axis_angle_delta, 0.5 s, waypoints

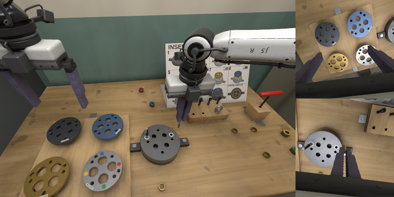R 472 -105 116, 0 -1 -100, 14 -99 1, 6. L 420 260 229, 0 0 -100, 0 -100 0, 128. Base. Camera 153 3 502, 73 2 -68, 3 -100 0

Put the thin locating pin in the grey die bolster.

right position: -2.0 2.7 -1.3; rotation: 0.78 0.62 0.10 0.5; gripper: 0.0
left position: 0.0 0.0 0.0
base: 0.0 0.0 0.0
